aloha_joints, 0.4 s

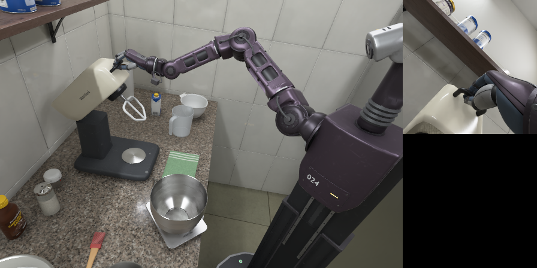R joints 21 119 -62 85 141 35 -14, 368 -735 1338, 59 -58 -57, 41 -39 82, 0, tips 12 40 103, 17 44 104, 3 42 103, -11 45 102, -24 51 93. Torso joints 850. Camera 685 84 1714, -55 -57 -61, -78 62 13
[0.362, 2.071, -1.077, 1.486, 2.465, 0.610, -0.246, 0.00, 0.012, 0.040, 0.103, 0.017, 0.044, 0.104, 0.003, 0.042, 0.103, -0.011, 0.045, 0.102, -0.024, 0.051, 0.093, 0.850]

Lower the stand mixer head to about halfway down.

[0.446, 2.115, -1.316, 1.737, 2.422, 0.890, -0.226, 0.00, 0.019, 0.076, 0.076, 0.015, 0.022, 0.091, 0.004, 0.032, 0.097, -0.010, 0.039, 0.100, -0.021, 0.044, 0.090, 0.850]
